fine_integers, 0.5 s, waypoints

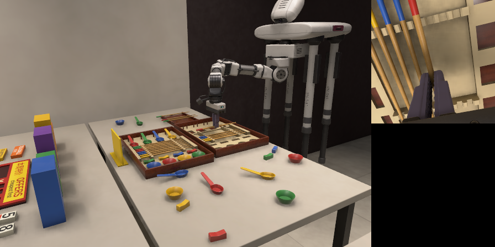R 834 60 66, -1 -1 -100, -19 -98 1, 6. Base. Camera 1749 1029 492, -57 -77 -30, -79 61 -4
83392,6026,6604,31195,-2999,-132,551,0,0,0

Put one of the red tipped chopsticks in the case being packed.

83394,6588,5824,31222,-3007,-101,1,1,0,0
